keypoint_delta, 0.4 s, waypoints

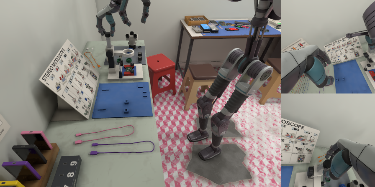R -200 382 1005, 1 100 2, -89 0 47, 39, tips 21 28 153, 34 87 155, 9 88 155. L -22 232 755, 0 100 0, 94 0 33, 47, tips 21 -24 153, 34 -92 155, 9 -92 154. Base. Camera 1478, 0 65 76, 100 1 0

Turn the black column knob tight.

R501499502499499539498500455t500500500i500500500m500500500 L500499500500501500500501500t500500500i500499500 B500500500
